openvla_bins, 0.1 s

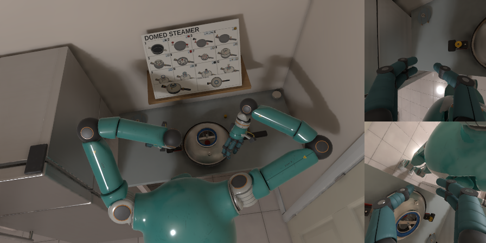R 220 141 1153, -21 86 47, -70 20 -68, 44, tips 0 -31 145, 12 30 146, -12 30 147. L -120 102 1175, -36 17 92, 93 15 34, 32, tips 0 26 146, 12 -24 147, -12 -24 147. Base. Camera 2178, -12 -52 -85

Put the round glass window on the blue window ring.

128 128 128 128 128 128 91 128 128 128 128 128 128 128 128 128 124 129 148 121 123 110 65 128 128 128 128 128 128 128 128 128 128 128 128
